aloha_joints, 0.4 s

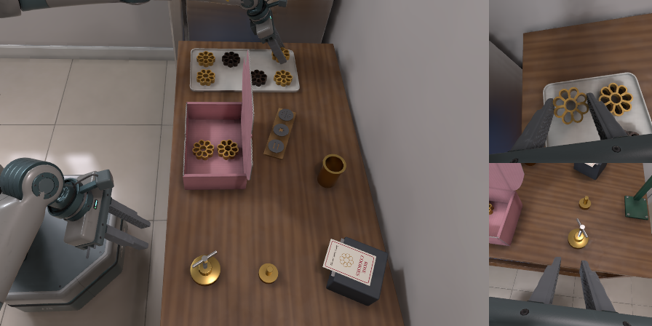R joints 81 67 -62 136 -107 94 65, 543 -332 191, 50 0 -87, -1 -100 0, 35. L joints 79 28 -70 40 -113 62 12, 930 382 47, 50 0 -86, 0 -100 0, 60. Torso joints 660. Base. Camera 695 -633 949, 8 53 -85, 100 -5 6
[1.380, 0.488, -1.222, 0.706, -1.980, 1.084, 0.212, 0.47, 1.408, 1.165, -1.088, 2.368, -1.870, 1.640, 1.134, 0.28, 0.660, 0.000, 0.000, 0.000]

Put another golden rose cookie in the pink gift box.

[1.386, 0.725, -1.239, 1.288, -2.032, 1.270, 0.549, 0.45, 1.407, 1.165, -1.088, 2.367, -1.871, 1.640, 1.134, 0.28, 0.660, 0.000, 0.000, 0.000]
